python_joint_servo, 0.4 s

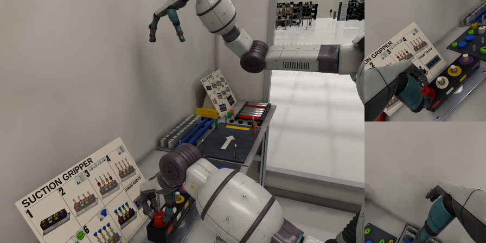R joints 97 11 -34 76 33 -111 31, 836 -54 582, 0 0 -100, 100 0 0, 119, tips 21 -14 152, 30 130 154, 6 130 155. L joints 21 47 3 108 52 -77 -1, 625 454 110, -2 -1 -100, -97 23 1, 27, tips 22 -35 152, 34 -83 154, 8 -82 154. Torso joints 542. Base. Camera 261 1032 670, 40 -84 -36, -91 -42 -4
right.servo_j([1.694, 0.184, -0.596, 1.322, 0.580, -1.932, 0.549])
right.gripper.move(0.119)
right.move_thumb(0.021, -0.014, 0.152)
right.move_index(0.030, 0.130, 0.154)
right.move_middle(0.006, 0.130, 0.155)
left.servo_j([0.373, 0.823, 0.057, 1.890, 0.913, -1.341, -0.012])
left.gripper.move(0.027)
left.move_thumb(0.022, -0.035, 0.152)
left.move_index(0.034, -0.083, 0.154)
left.move_middle(0.008, -0.082, 0.154)
torso.move(0.542)
base.move(0.000, 0.000, 0.000)

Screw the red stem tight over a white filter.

right.servo_j([1.693, 0.184, -0.597, 1.319, 0.580, -1.930, 0.548])
left.servo_j([0.427, 0.648, -0.004, 2.006, 0.264, -1.664, 0.743])
left.gripper.move(0.028)
left.move_thumb(0.021, -0.032, 0.153)
left.move_index(0.034, -0.085, 0.155)
left.move_middle(0.009, -0.080, 0.155)
